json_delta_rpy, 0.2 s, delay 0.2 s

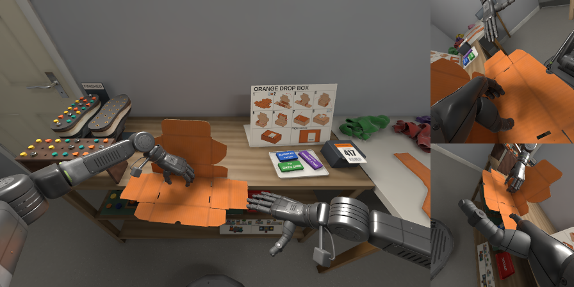R 296 -193 847, 2 4 -100, 61 79 4, 96, tips 120 32 42, 26 143 97, 4 154 102, -18 144 98, -39 125 83. L 462 145 837, -1 2 -100, 8 100 2, 57, tips 15 -9 125, 21 -80 125, 4 -83 125, -12 -85 121, -27 -83 111. Base. Head 0 42. Camera 89 -1 1408, 72 0 -69, 0 -100 0

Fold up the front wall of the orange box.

{"right": {"position": {"x": -12.6, "y": 18.8, "z": -3.7}, "rotation": {"roll": -0.2, "pitch": 0.1, "yaw": -2.8}}, "left": {"position": {"x": 9.9, "y": -0.5, "z": -0.4}, "grip": 0.63, "index": {"index_x": 0.0, "index_y": -0.1, "index_z": -1.0}}}
